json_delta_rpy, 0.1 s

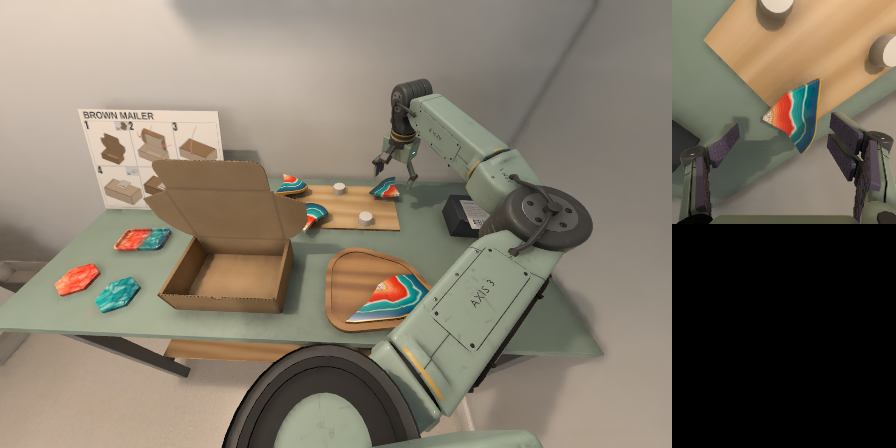R 796 -262 98, 14 -6 -99, 76 65 7, 100. Base. Camera 235 -10 515, 68 -8 -73, -12 -99 0

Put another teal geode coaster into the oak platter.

{"arm": {"position": {"x": 4.2, "y": 0.0, "z": -4.6}, "rotation": {"roll": 0.9, "pitch": 2.0, "yaw": 0.8}}}
